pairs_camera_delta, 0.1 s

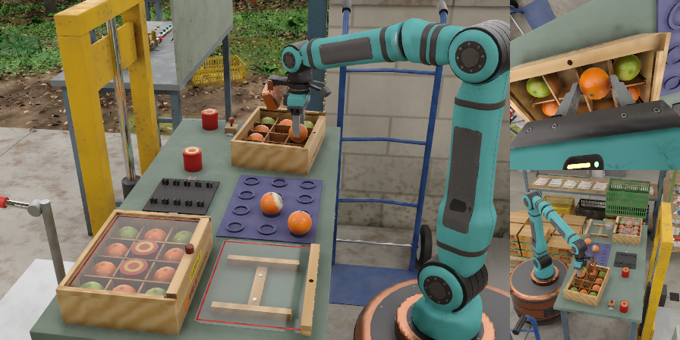R 132 -124 1714, 2 89 45, -28 44 -85, 55. Base. Camera 1570, -2 -89 -46

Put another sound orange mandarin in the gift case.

position x=+0 y=+17 z=+9 rotation rx=+0.2 ry=+0.0 rz=+0.0 grip=-3 | base forward=+0 left=+0 turn_left=+0.0
